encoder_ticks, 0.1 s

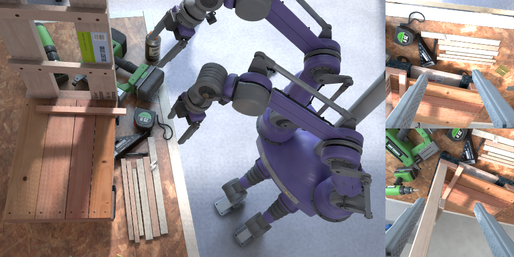R joints 40 -3 46 17 56 -32, 369 -420 465, 46 -18 -87, 24 97 -7, 80. L joints -49 25 59 -14 72 41, 406 -234 343, 25 -9 -96, 18 98 -4, 72. Torso joints 287. Camera 721 128 1324, -32 -31 -89, -84 53 12
2508,2011,2577,2236,2690,1687,80,1488,2327,2722,1888,2865,2518,72,287

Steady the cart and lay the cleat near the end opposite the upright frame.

2509,1987,2615,2261,2618,1704,80,1460,2369,2762,1855,2826,2527,38,287
